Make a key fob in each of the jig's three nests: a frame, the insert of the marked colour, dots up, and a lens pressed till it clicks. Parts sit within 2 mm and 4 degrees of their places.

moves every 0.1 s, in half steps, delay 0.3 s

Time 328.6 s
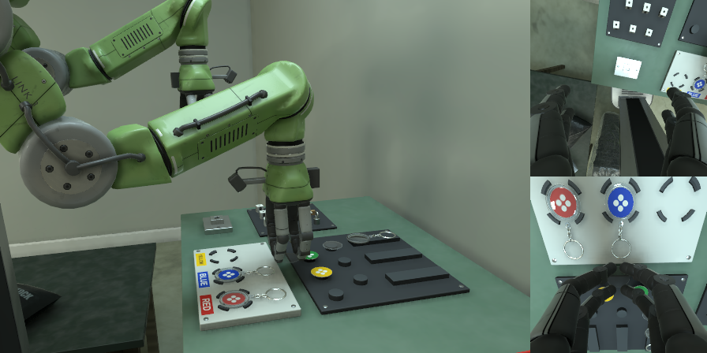C514 R502571402501600500479500598003t518490647i518510646m482510647r482488647e438523361 L461532466500600500537500407126t518574647i518426647m482426647r482574647e391497451

R456522491i500497500r500509497
R480516495
Rm500493497r500510496
Ri500497499
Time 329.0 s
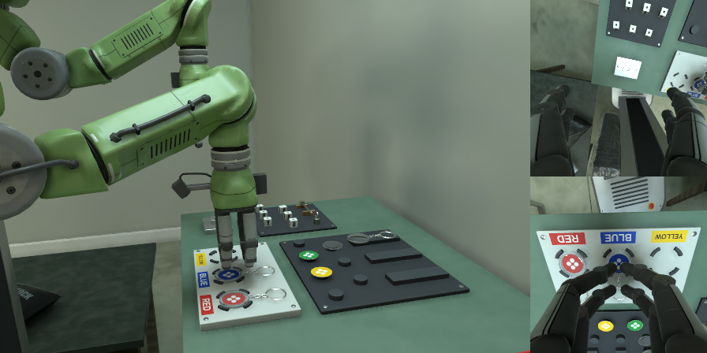C514 R483572399500600500479500598003t519490646i518510647m482510647r482488647e424522350 L461532466500600500537500407126t518574647i518426647m482426647r482574647e391497451

hold
Rr500510496
Rt500498500i500500498m500495497r500507496
R499500502t500494500i500504498m500499497r500503496
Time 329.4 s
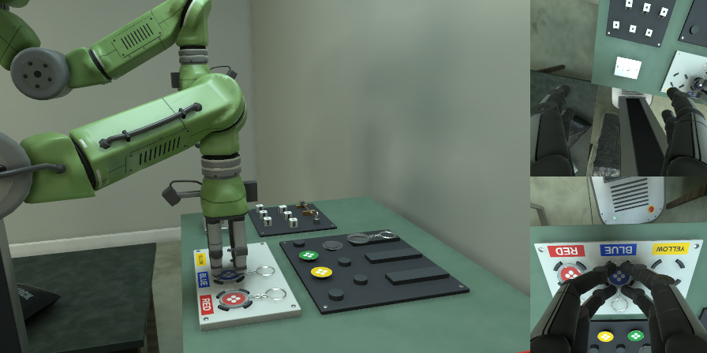C514 R480574398500600500479500598004t519490646i518510647m482511647r482489647e423522348 L461532466500600500537500407126t518574647i518426647m482426647r482574647e391497451

Rt500493500i500505498m500500497r500502496
Rt500496500i500505499m500501497
Ri500504500r500500499
Ri500502501m500503501r500495502
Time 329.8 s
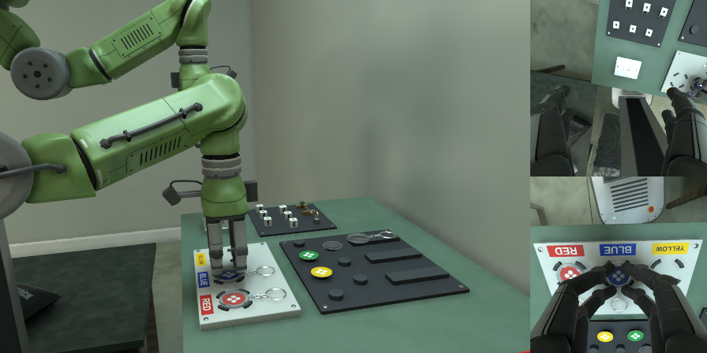C514 R480574398500600500479500598009t519487646i518512646m482511646r482489645e423522348 L461532466500600500537500407126t518574647i518426647m482426647r482574647e391497451

Rm500504502r500494503
Ri500500501m500503503
Rm500502502
hold
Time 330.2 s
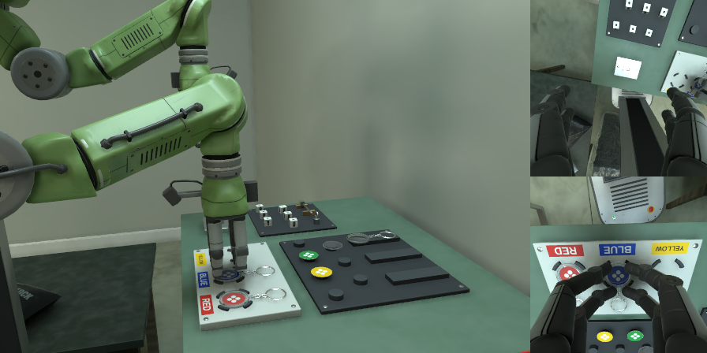C514 R480574399500600500479500598016t519484646i518516646m482513644r482488644e423522348 L461532466500600500537500407126t518574647i518426647m482426647r482574647e391497451

hold
R492496497t500505500i500496500m500495500r500504500
R484492497
R480494495t500505500i500496500m500495500
R480498495t500505500i500495500m500495500r500504500
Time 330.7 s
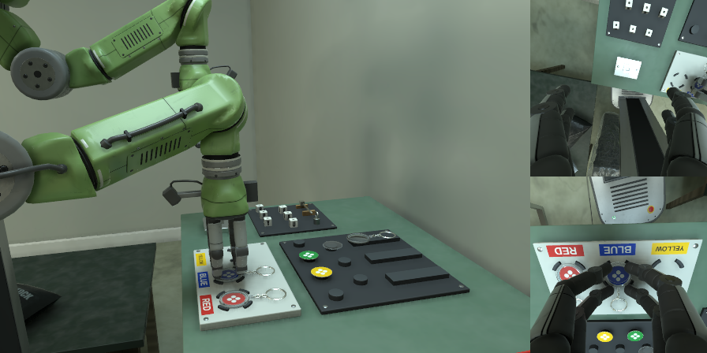C514 R480574398500600500479500598016t519484646i518516646m482515647r482485646e423522348 L461532466500600500537500407126t518574647i518426647m482426647r482574647e391497451

R486504497t500505500m500495500r500504500
R494508498t500505500i500495500m500494499r500504500
R500510500t500504500i500495500m500496499r500504500
R500512500i500495500m500497500r500504500
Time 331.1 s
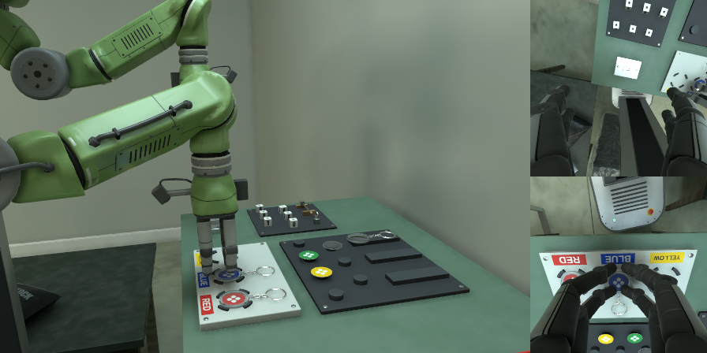C514 R476574398500600500479500598003t519491646i518511646m482509647r482490646e421521345 L461532466500600500537500407126t518574647i518426647m482426647r482574647e391497451

R498518499t500503499i500495498m500495499r500504499
R498522499t500504498i500494497m500494498r500505498
R499528497
R499532497t500504498
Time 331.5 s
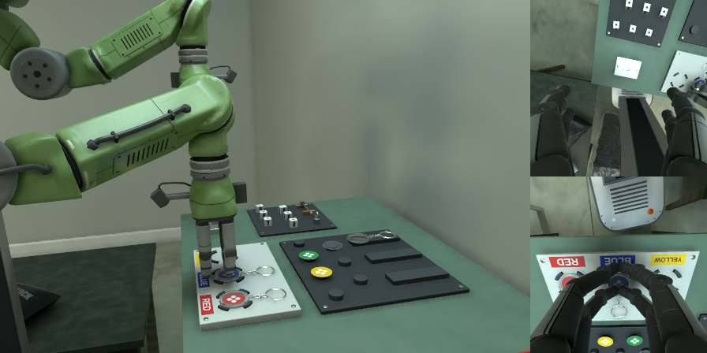C514 R476575398501600501479500598000t519494647i518508647m482505646r482493646e421521345 L461532466500600500537500407126t518574647i518426647m482426647r482574647e391497451

hold
hold
R498534495
R498538495
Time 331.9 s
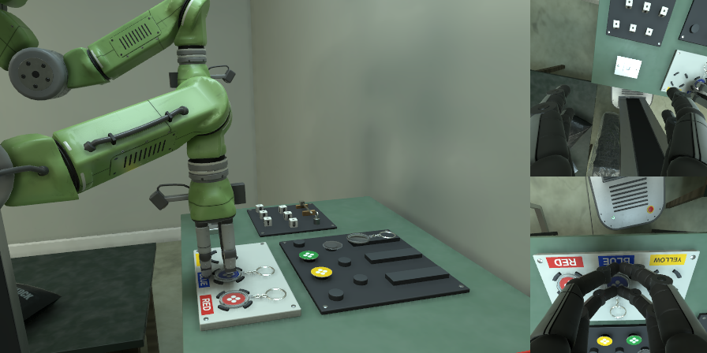C514 R476575398502600501479499598000t519495647i518507647m482504645r482491645e421521344 L460532466500600500537500407126t518574647i518426647m482426647r482574647e391497451

Ri500495498
Rm500497501
Rt500503498r500505501
Ri500496498m500498501
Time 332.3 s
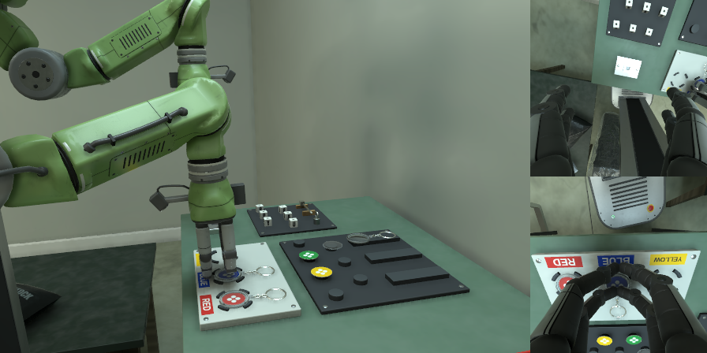C514 R476576398503600501479499598000t519495647i518507647m482503644r482492644e421521344 L460532466500600500537500407126t518574647i518426647m482426647r482574647e391497451

hold
R498538495
R498540495r500504501
Rt500503499m500499501
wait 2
R498524495r500504502
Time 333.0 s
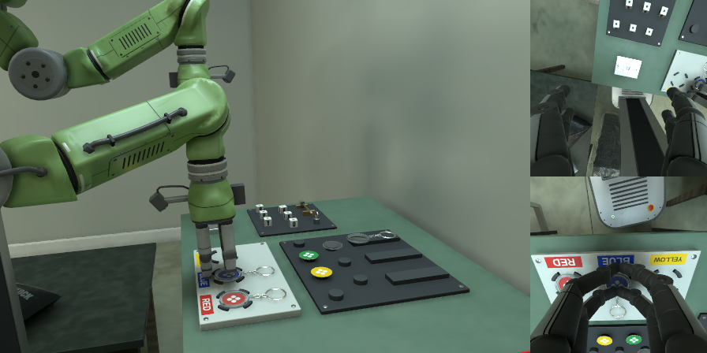C514 R476576398503600501479499598000t519495646i518507646m482503643r482491643e421521344 L460532466500600500537500407126t518574647i518426647m482426647r482574647e391497451

R498508495
R498494495
R497484497t500502498r500502500
R498486499r500502499
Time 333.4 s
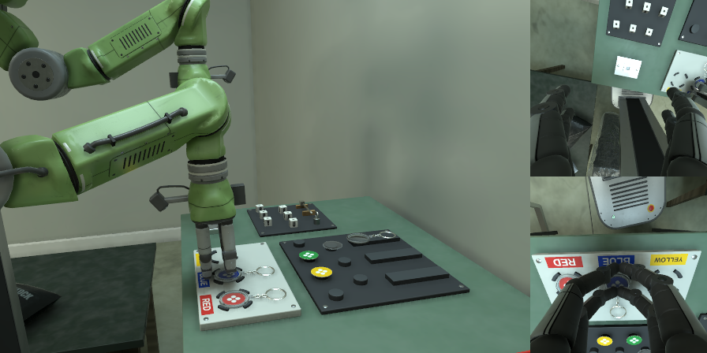C514 R476576398502600501479500598000t519495646i518507646m482504643r482492643e421521344 L461532466500600500537500407126t518574647i518426647m482426647r482574647e391497451

Rm500497499
Rt500503499
hold
R502500501i500497498
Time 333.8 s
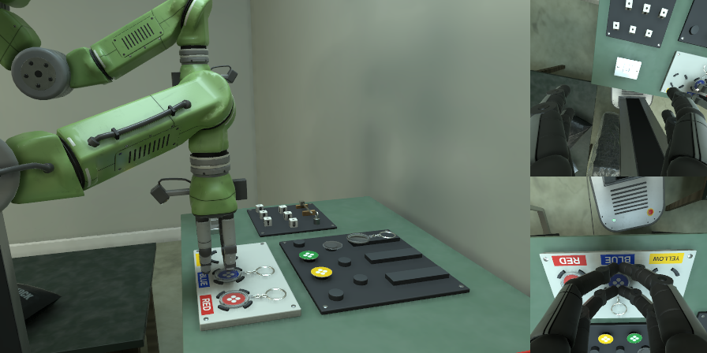C514 R476573398500600500479500598000t519494646i518507646m482505646r482492645e421521345 L461532466500600500537500407126t518574647i518426647m482426647r482574647e391497451

R514498503t500498500i500501499m500502500r500499500
R526500505t500490500i500508500m500510501r500491501
R521508505t500486500i500513501m500516501r500487501
R510514501
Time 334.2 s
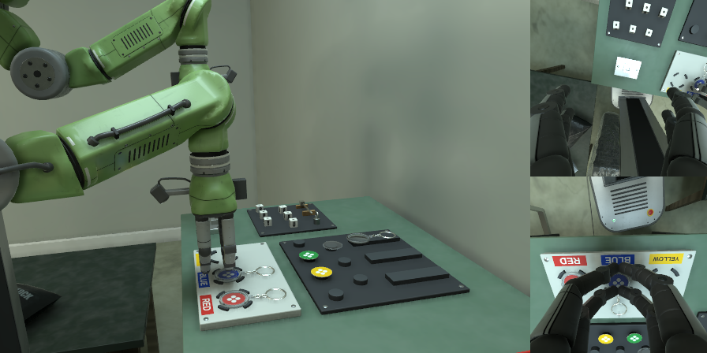C514 R476573398500600500479500598000t519494646i518507646m482505646r482492645e421521345 L461532466500600500537500407126t518574647i518426647m482426647r482574647e391497451

R502510501
Ri500502500m500502500r500498500
hold
Rr500501500
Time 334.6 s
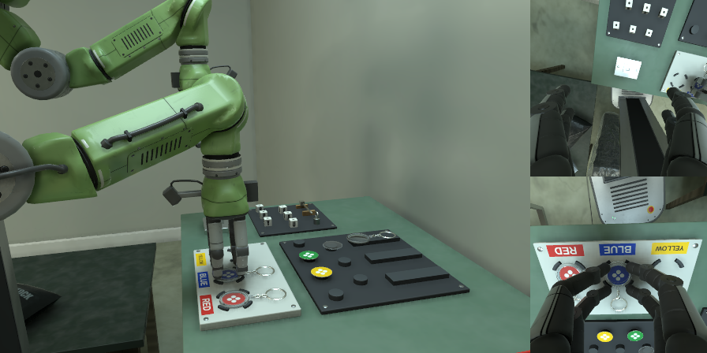C514 R480575398499600500479500598022t519481646i518519647m482519647r482480646e423522348 L461532466500600500537500407126t518574647i518426647m482426647r482574647e391497451

Rt500501500i500497500m500498500
Rt500503500i500495500m500496500r500504500
Rt500504501i500495500m500495500r500504500
Ri500496500m500495500r500504500
Rt500504500m500496500r500504500
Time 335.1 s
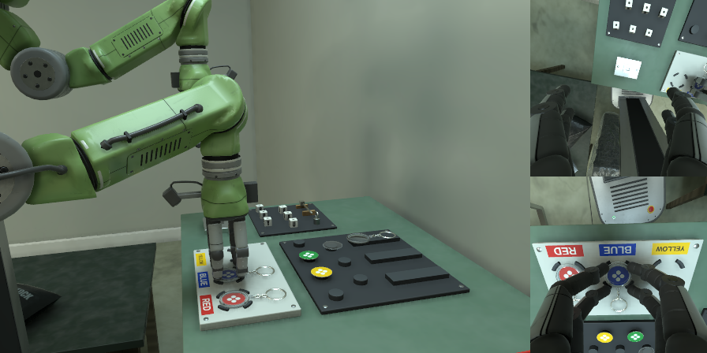C514 R480575399500600500479500598022t519481646i518519647m482520647r482480646e423522348 L461532466500600500537500407126t518574647i518426647m482426647r482574647e391497451

Rt500503499i500494499m500495499r500505499
Rt500502500i500499500m500499500r500501500
Rt500502499i500497499m500497499r500502499
Rt500503499i500496498m500496498r500503499
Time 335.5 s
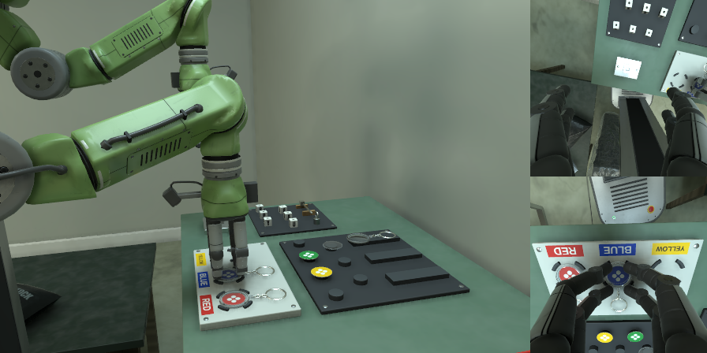C514 R480575399500600500479500598013t519485647i518514647m482514647r482485646e423522348 L461532466500600500537500407126t518574647i518426647m482426647r482574647e391497451

Rt500500501i500502500m500501500r500500501
Rt500499501i500503501m500502501
hold
hold
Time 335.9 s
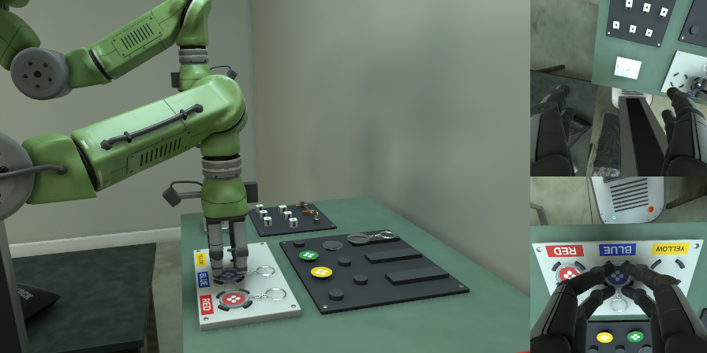C514 R480575399500600500479500598006t519488646i518510645m482511645r482488645e423522348 L461532466500600500537500407126t518574647i518426647m482426647r482574647e391497451

R492494497t500505500i500496500m500496500r500505500
R484490497i500495500
R479492495t500505500i500495500m500495500r500506500
R480496495t500505500i500495500m500495500r500506500
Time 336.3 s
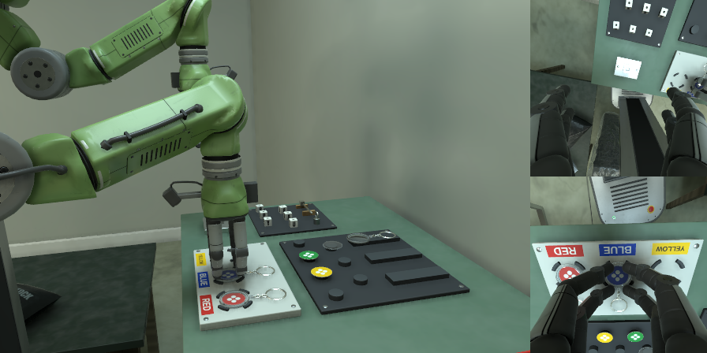C514 R480575398500600500479500598010t519487647i518513647m482513646r482486647e423522348 L461532466500600500537500407126t518574647i518426647m482426647r482574647e391497451

R486504497t500504500i500495500m500495500r500505500
R496508501t500502499i500497499m500498499r500503499
R500512500t500505498i500493497m500494497r500507497
R500514500
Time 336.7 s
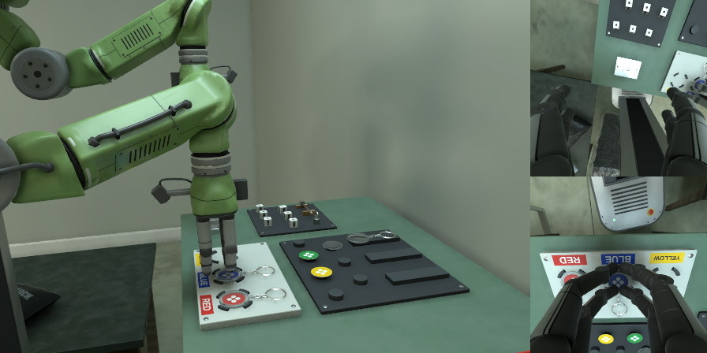C514 R476573398500600500479500598000t519493647i518508647m482508647r482493647e421521345 L461532466500600500537500407126t518574647i518426647m482426647r482574647e391497451

R498516499m500494498
R498522499
R501524498
R501528498
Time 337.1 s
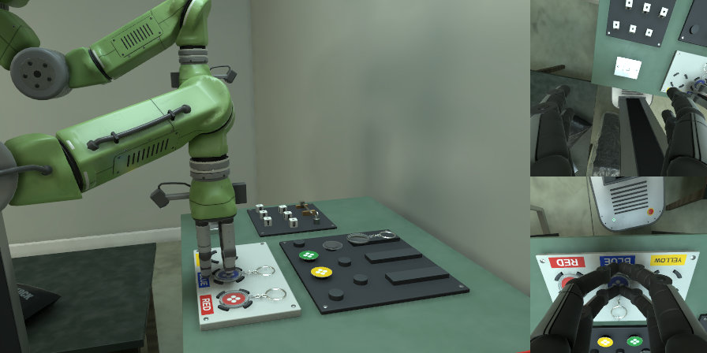C514 R476575398501600500479500598000t519494647i518507647m482507646r482495646e421521345 L461532466500600500537500407126t518574647i518426647m482426647r482574647e391497451

Rt500504498m500495499
Rr500506499
Ri500495498m500496499
Rr500506499
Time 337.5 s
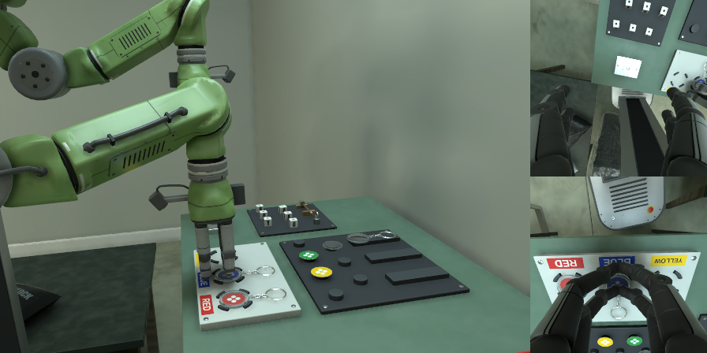C514 R476575398502600501479499598000t519494647i518507647m482506645r482494645e421521344 L460532465500600500537500407126t518574647i518426647m482426647r482574647e391497451

R501524498t500503499m500497500r500505500
R501506498t500492500i500506500m500507502r500494502
R504486499t500472502i500526502m500527504r500474504
R524466510t500462501i500539501m500540502r500460502
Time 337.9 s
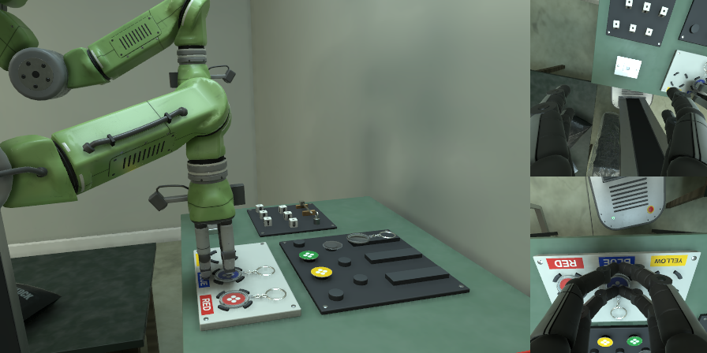C514 R476576398502600501479499598000t519494647i518507647m482506645r482494645e420521344 L460532465500600500537500407126t518574647i518426647m482426647r482574647e391497451

R547456524t500468499i500534500m500534500r500465500 L500500500
R569470534
R583488541i500508498
R590498546i500503499
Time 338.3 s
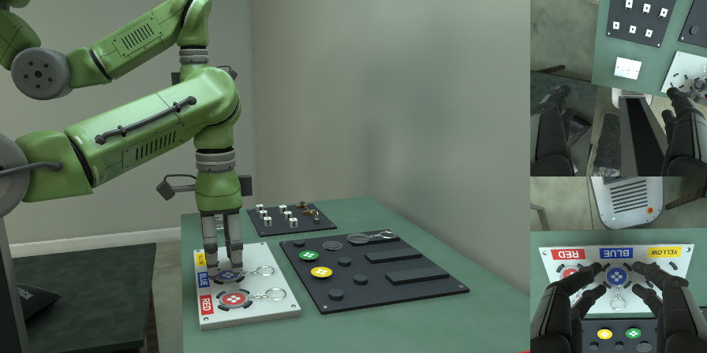C514 R480571399500600500479500598054t519463649i518534649m482534648r482466648e422521347 L461532466500600500537500407126t518574647i518426647m482426647r482574647e391497451

R592500546r500500499
R593498544r500501500
R591498544m500499500
R589498543
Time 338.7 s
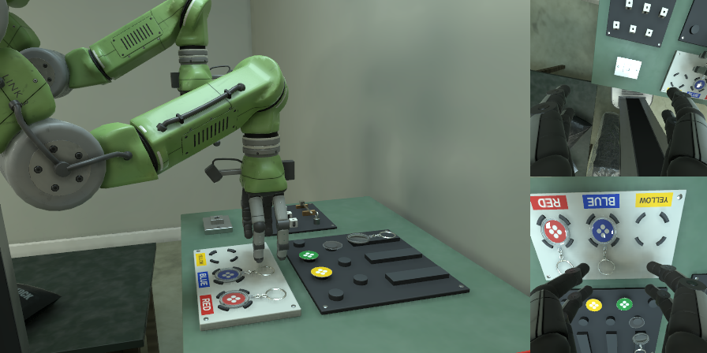C514 R498568408499600500479500598078t519453647i518547647m482547647r482453647e437523360 L461532466500600500537500407126t518574647i518426647m482426647r482574647e391497451

R589500543
R588498545
R588498545
R585500542
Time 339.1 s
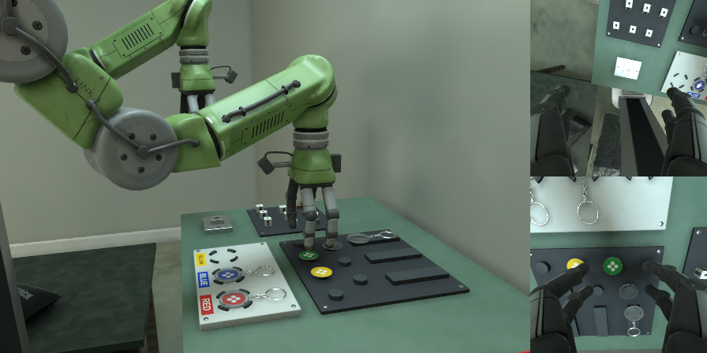C514 R518568418499600500479500598078t519453647i518547647m482547647r482453647e455521373 L461532466500600500537500407126t518574647i518426647m482426647r482574647e391497451

R578502539
R557508530
R538512519
R516508508
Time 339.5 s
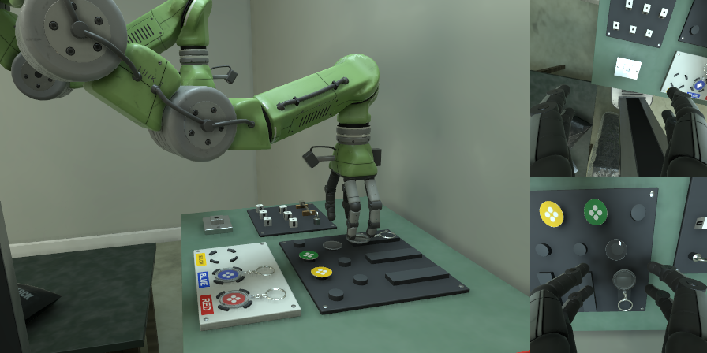C514 R537568428499600500479500598078t519453647i518547647m482547647r482454647e472515384 L461532466500600500537500407126t518574647i518426647m482426647r482574647e391497451

hold
hold
R498500499
R498502499t500503500i500498500m500498500r500502500
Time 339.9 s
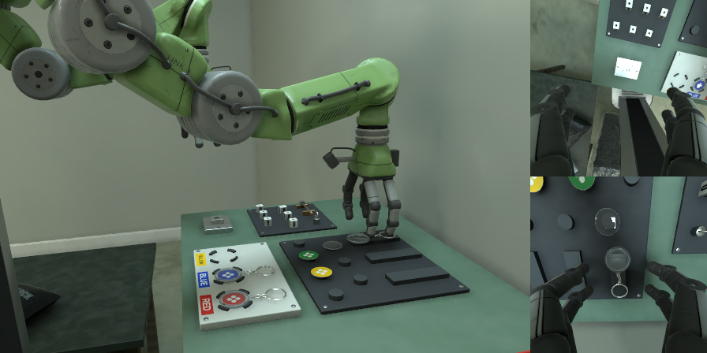C514 R545570431499600500479500598078t519453647i518547647m482547647r482454647e481511389 L461532466500600500537500407126t518574647i518426647m482426647r482574647e391497451

R496514499t500508500i500492500m500492500r500508500
R497524497t500512500i500488500m500488500r500512500
R497526497t500512500i500488500m500488500r500512500
R497522497t500512500i500488500m500488500r500512500
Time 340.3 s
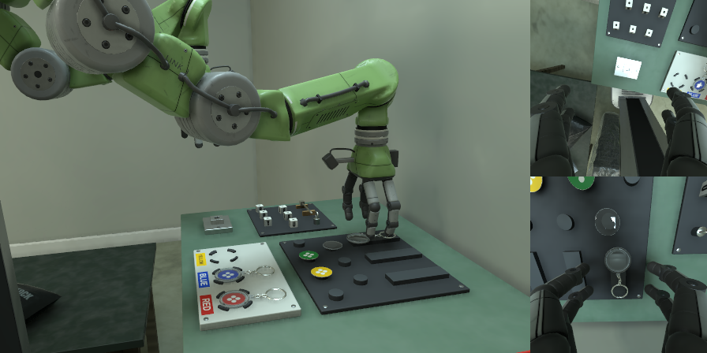C514 R545571431500600500479500598076t519454647i518546647m482546647r482454647e480511389 L461532466500600500537500407126t518574647i518426647m482426647r482574647e391497451

R498514499t500511500i500488500m500489500r500511500
R500506500t500504499i500494499m500494499r500506499
R498502499t500502500i500498500m500498500r500502500
Rt500502499i500497499m500498499r500502499
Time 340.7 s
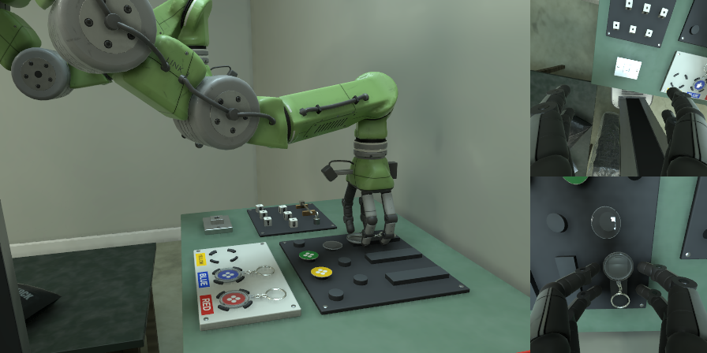C514 R544576431500600500479500598047t519469647i518532647m482532647r482469647e480512389 L461532466500600500537500407126t518574647i518426647m482426647r482574647e391497451

Rt500506499i500492498m500493498r500507498
Rt500507499i500490498m500491498r500509498
hold
hold
R494476498
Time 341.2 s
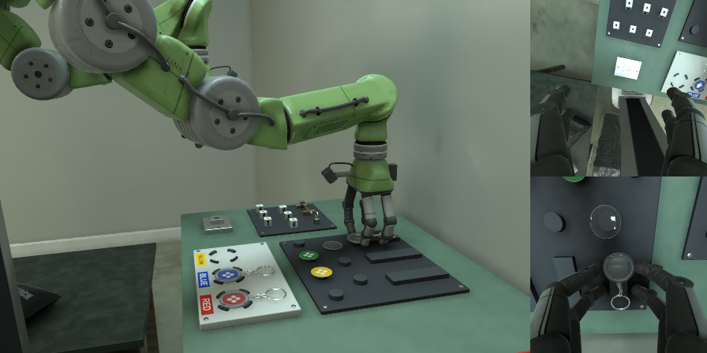C514 R544577431500600500479500598041t519472646i518529646m482525646r482475646e480513389 L461532466500600500537500407126t518574647i518426647m482426647r482574647e391497451

R487452495
R467438493
R443436487
R417454482
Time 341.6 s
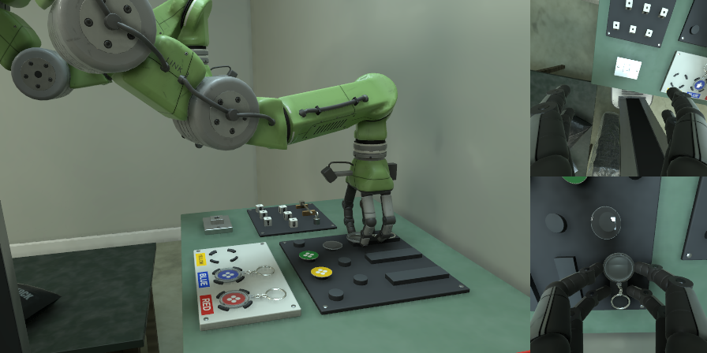C514 R544575431500600500479500598040t519473647i518528646m482519645r482481645e479513388 L461532466500600500537500407126t518574647i518426647m482426647r482574647e391497451

R400480478
R392496476
R394502477
R394508477
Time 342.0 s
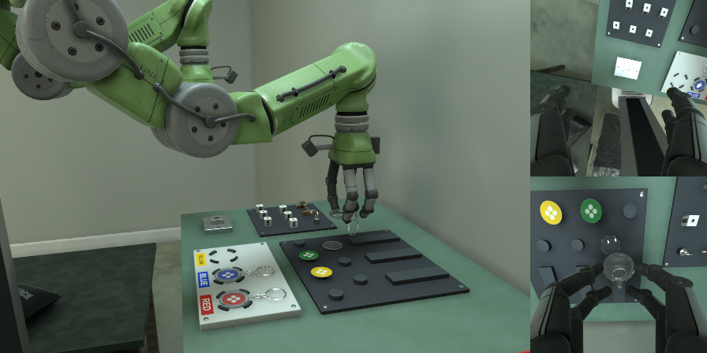C514 R533563429501600501479499598040t519473647i518528646m482519645r482482645e471515384 L461532466500600500537500407126t518574647i518426647m482426647r482574647e391497451

R394514477
R400528478
R406542479
R416548480
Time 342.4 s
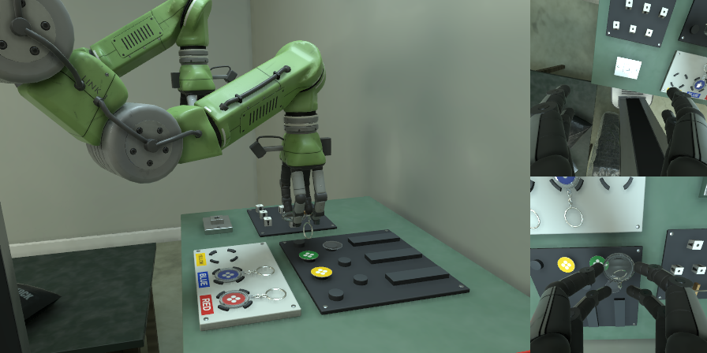C514 R510563424501600501479500598040t519473647i518528646m482519645r482482645e453520375 L461532466500600500537500407126t518574647i518426647m482426647r482574647e391497451

R427544484
R443534487
R461524491
R479512495
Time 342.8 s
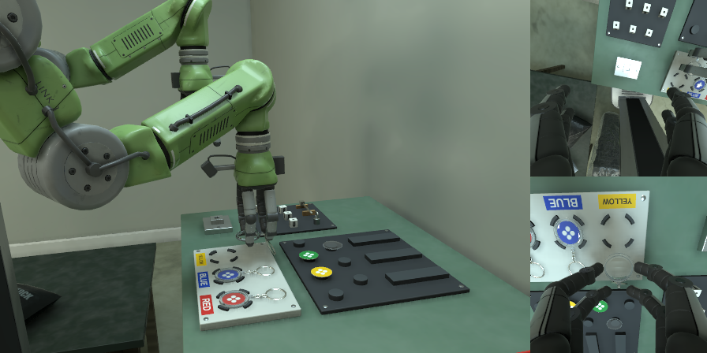C514 R490571419500600500479500598040t519473647i518528646m482519645r482482645e440525363 L461532466500600500537500407126t518574647i518426647m482426647r482574647e391497451

hold
hold
hold
hold
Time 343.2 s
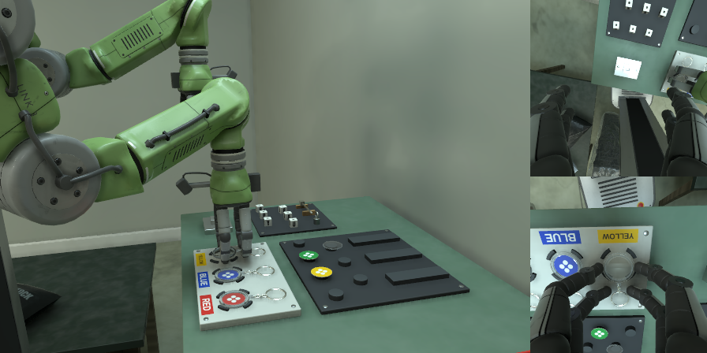C514 R481576418500600500479500598040t519473647i518528646m482519645r482482645e435526357 L461532466500600500537500407126t518574647i518426647m482426647r482574647e391497451

Rt500503499i500496499
Rt500499500i500499500
Ri500501500m500501500r500499500
Rt500499500i500502500m500502500r500498500
Rt500498500i500503500m500503500r500497500
